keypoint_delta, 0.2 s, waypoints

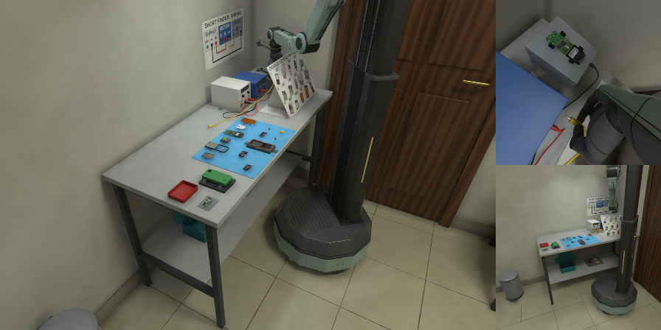R 131 765 1933, -26 81 -53, 48 58 65, 0, tips 23 45 128, 24 69 130, 8 54 76, -14 51 67. Base. Camera 1668, -1 59 81, 100 1 0

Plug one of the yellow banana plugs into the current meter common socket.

R504532501500502502500502502t503516492i504483490m500500500r500500500 B500500500
